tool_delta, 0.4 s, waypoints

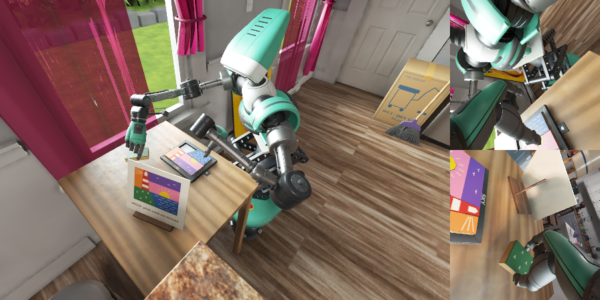R -355 664 643, -33 94 -6, 23 2 -97, 32, tips 15 13 124, 15 77 125, 7 45 63, -10 42 56, -22 42 51. L -21 599 615, -23 96 17, -65 -2 -76, 62, tips 15 6 125, 15 -99 126, 6 -43 74, -10 -40 66, -21 -39 60. Base. Camera 1532, 2 70 71, 100 -3 0

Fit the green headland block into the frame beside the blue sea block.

R540491479483499452484t501518497i501483497m500500500r500500500l501500500 L500500500500500500499t501500500i500500500m500500500r500500499l500500500 B500500500
